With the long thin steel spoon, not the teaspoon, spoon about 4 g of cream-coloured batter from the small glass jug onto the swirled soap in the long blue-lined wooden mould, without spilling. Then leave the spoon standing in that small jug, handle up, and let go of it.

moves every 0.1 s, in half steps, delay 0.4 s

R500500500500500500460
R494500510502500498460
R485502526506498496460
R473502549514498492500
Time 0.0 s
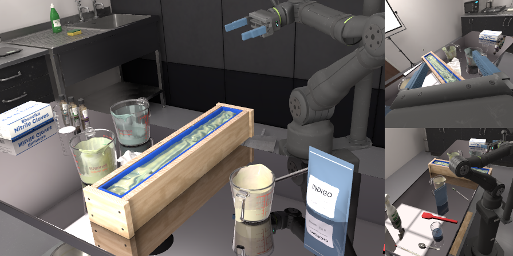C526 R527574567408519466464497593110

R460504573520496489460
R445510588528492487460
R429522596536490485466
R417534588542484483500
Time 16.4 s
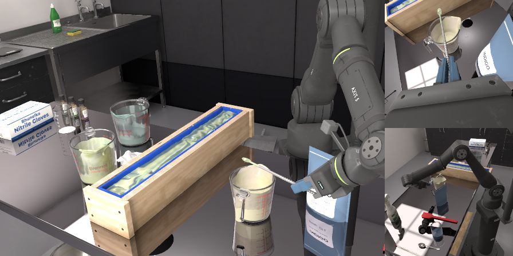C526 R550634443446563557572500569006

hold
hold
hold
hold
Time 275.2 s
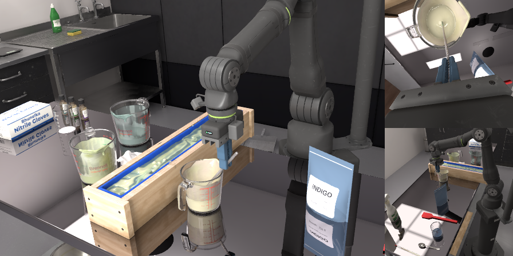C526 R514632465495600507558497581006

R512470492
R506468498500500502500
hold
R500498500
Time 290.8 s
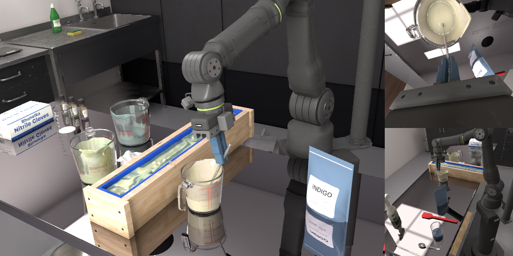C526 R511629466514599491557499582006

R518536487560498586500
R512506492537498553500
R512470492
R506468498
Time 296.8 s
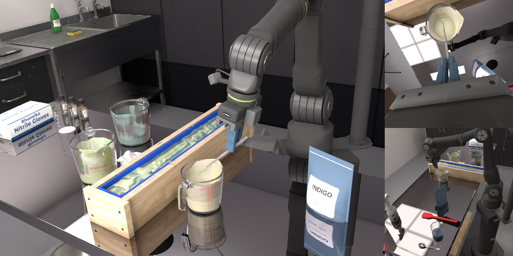C526 R516618463487599511558498581006

R498522502
R502512500504502504500
R512520490525500533500
R525528479548500563500
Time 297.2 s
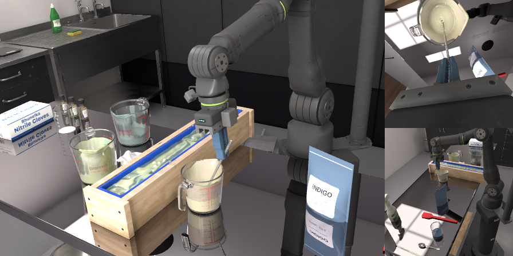C526 R511626466510599494558499582006

R539518467562500584500
R545510463565498590500
R535524473567498594500
R516536486560500584500
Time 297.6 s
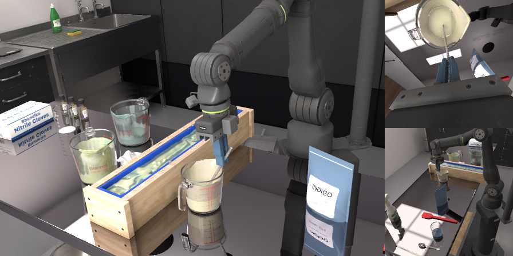C526 R512630466502600501558498581006

R510506492536500555500
R510470494511498520500
R508468498
hold
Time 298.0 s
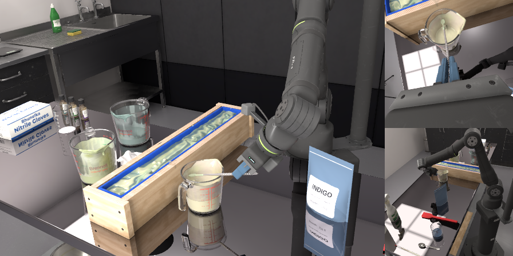C526 R520635460445571544559497580006

hold
R500500500
hold
hold
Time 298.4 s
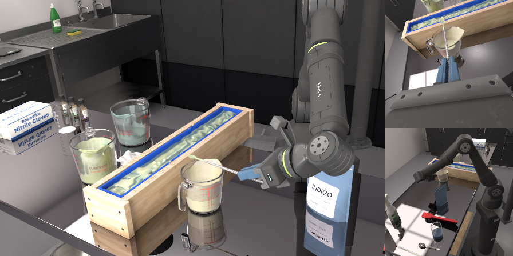C526 R522633458430549552559499581006

hold
hold
hold
hold
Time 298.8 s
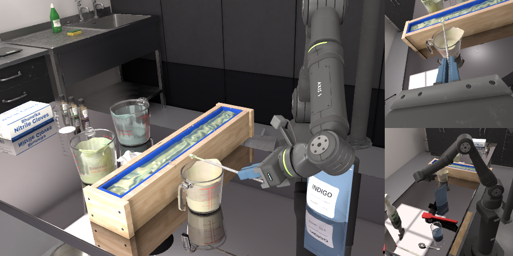C526 R522633458430548553559498580006

hold
hold
hold
hold
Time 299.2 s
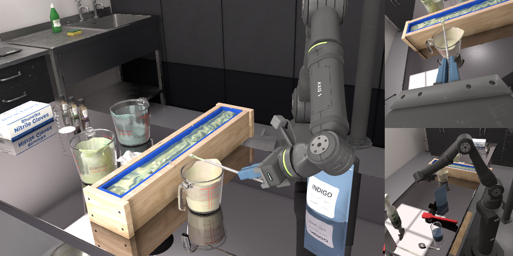C526 R522633458430548553559498580006

hold
hold
R496494502500500498500
R490492508
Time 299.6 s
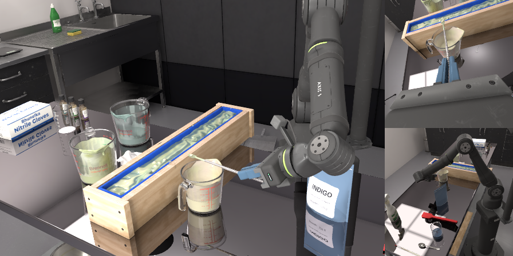C526 R522633458430548553559498580006

R479494517
R469498527
R457500537
R449500543
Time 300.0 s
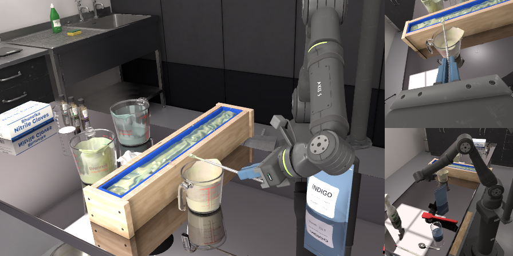C526 R522632459430549553559498580006

R443502546500500502500
R443502548
R445506546
R453508541500500498500
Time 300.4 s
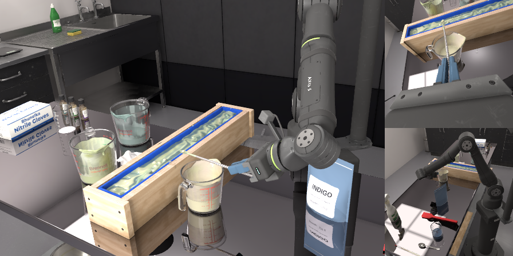C526 R515632464431549553559498580006

R465490529488500486500
R475466521475500467500
R481452517465500453500
R480446515461500447500
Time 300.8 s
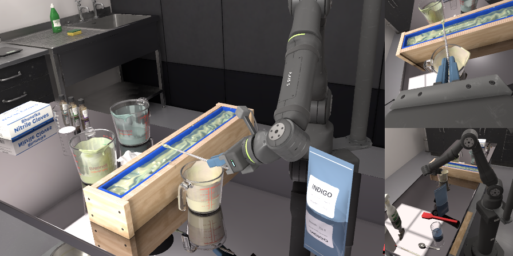C526 R503633474430549553560498580006

R473444519460500445500
R469448523460500445500
R461452527458500445500
R461458527461500451500
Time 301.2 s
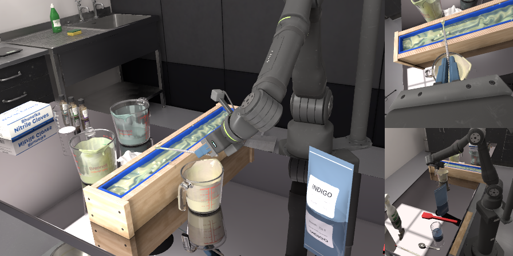C526 R497627480443570544559498580006

R473474519477500469500
R488490508490500486500
R498498500
R502498500
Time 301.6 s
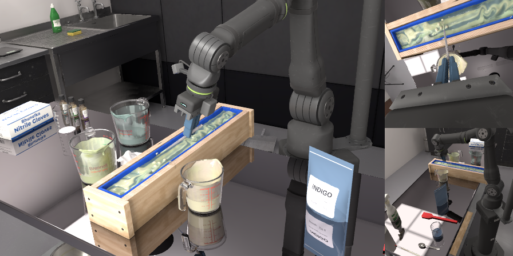C526 R490616484478596518559498581006

R506486496502500502500
R514474490502500504500
R537470471504500504500
R559476452
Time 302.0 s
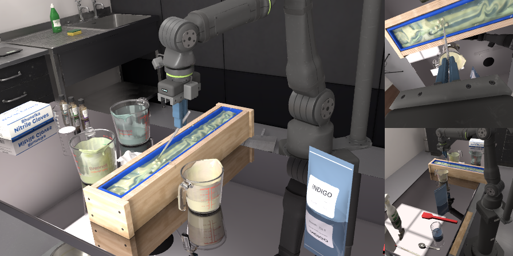C526 R486612487493600507558499581006

R578486434
R584496428
R588508424498500498500
R576520436494500494500
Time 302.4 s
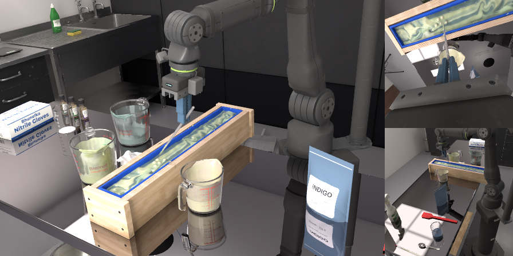C526 R490608484491599508558499581006

R543548463488500484500
R508574492483500477500
R488582508483500477500
R488572510486500484500
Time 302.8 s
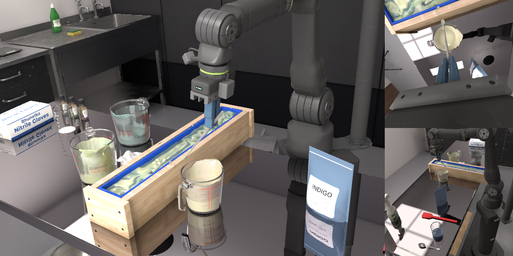C526 R508607469491599509558498581006

R492554506492500490500
R496536504496500494500
R498518502
R500510500504500504500
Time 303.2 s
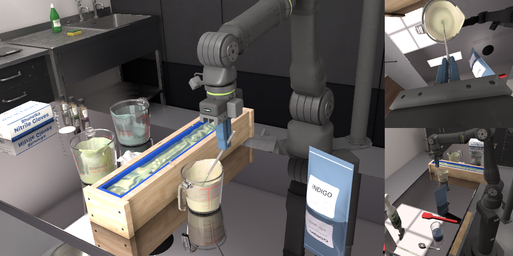C526 R513620465504600499558499581006

R512520490525500533500
R525528479548500563500
R539518465562498584500
R545510461565498590500
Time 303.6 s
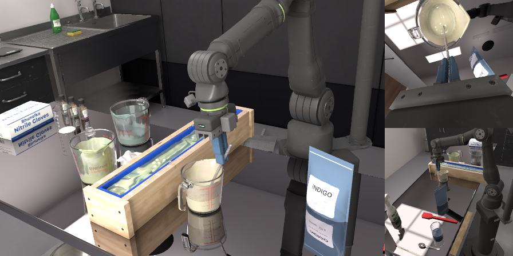C526 R511628466509599495558499581006

R533524475563500590500
R518536487560500586500
R510506494538498555500
R510470494
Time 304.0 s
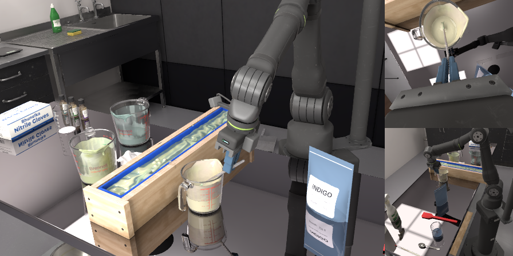C526 R516633462470592525559497581006

R506468498500500502500
hold
hold
R500500500
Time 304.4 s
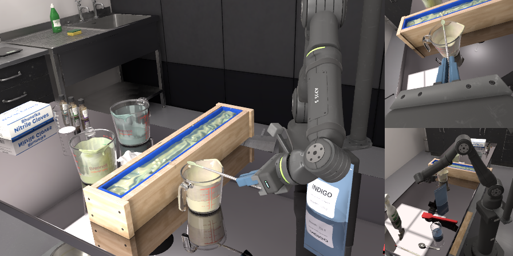C526 R521637459430547553559498580006

hold
hold
hold
hold
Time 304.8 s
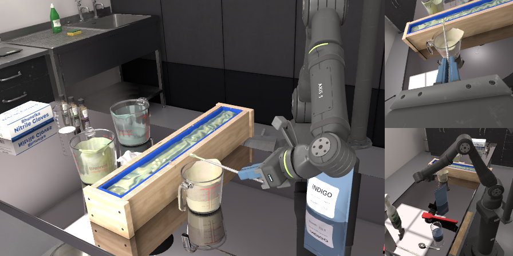C526 R522633458429547553560498580006

hold
hold
hold
hold
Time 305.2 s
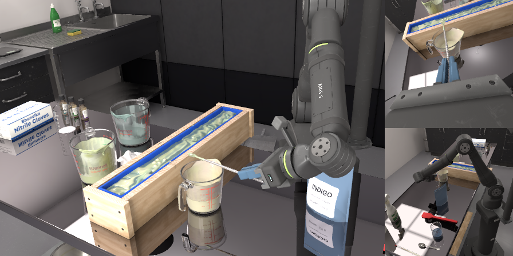C526 R522633458429547553560498580006

hold
hold
hold
hold
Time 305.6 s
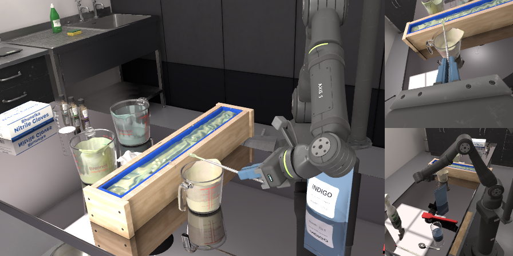C526 R522633458429547553560498580006

hold
hold
hold
hold
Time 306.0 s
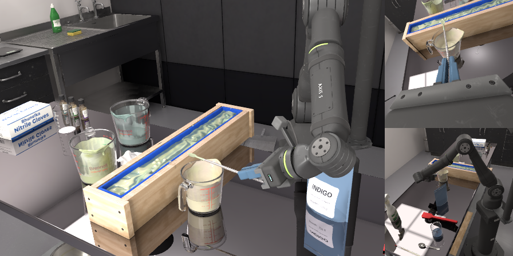C526 R522633458429547553560498580006

hold
R502492498494500492500
R502480498487500482500
R500466500475500469500
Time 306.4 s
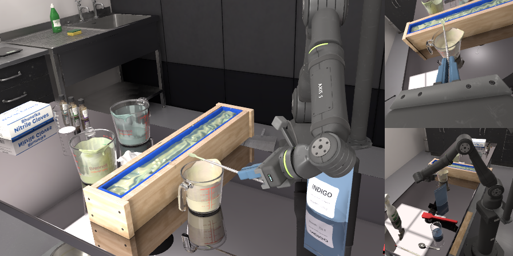C526 R522633458429547553560498580006

R498456500469500459500
R492450506463500451500
R486452510461500447500
R480462515461500449500
